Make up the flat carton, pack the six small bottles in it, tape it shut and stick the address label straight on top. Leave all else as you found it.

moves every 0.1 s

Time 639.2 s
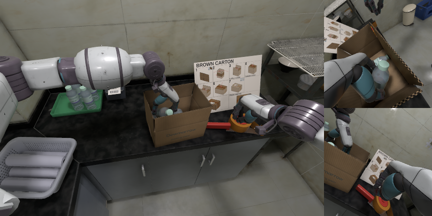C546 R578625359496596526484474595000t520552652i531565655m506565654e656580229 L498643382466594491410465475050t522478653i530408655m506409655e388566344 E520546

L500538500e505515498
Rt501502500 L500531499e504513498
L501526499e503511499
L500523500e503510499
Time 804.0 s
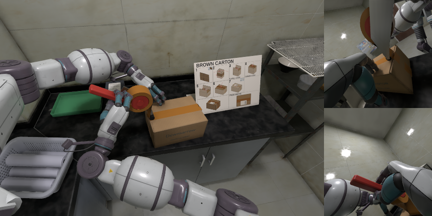C546 R452603367480505598575436518017t521540653i531574654m505581655e550637278 L487643407540591492431535563091t521498653i530387655m505387654e391568346 E520546

R491509500502500487500
R493508499502499486500
R494508500502499486500
R495508500503499485500
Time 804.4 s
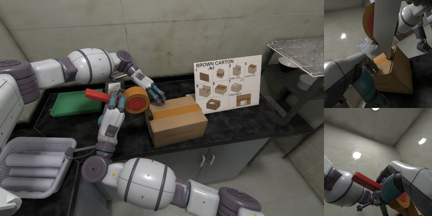C546 R449606366481505598559421516016t524540653i531575654m505578654e553636279 L487643407540591492431535563091t521498653i530387655m505387654e391569345 E520546

R495508500503499485500t515536485i498482493m501486494e509499500
R495507500503499485500e508504493
R494508499503499485500e507505493
R495508499503499485500t511535485e508504494
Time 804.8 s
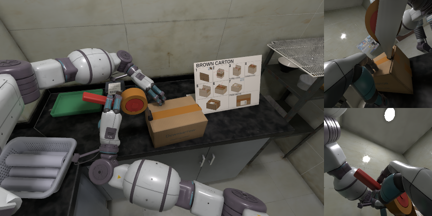C546 R446609365481504598539409511015t529541653i528576654m505575653e556637278 L487643407540591492431535564091t521498653i530387655m505387654e391568346 E520546

R495509500503499485500e508505492
R495509500503499485500t507534486m501490495e509502495
R495509500503499485500e511497502
R496508500503500485500t504534486m501492496e512493507
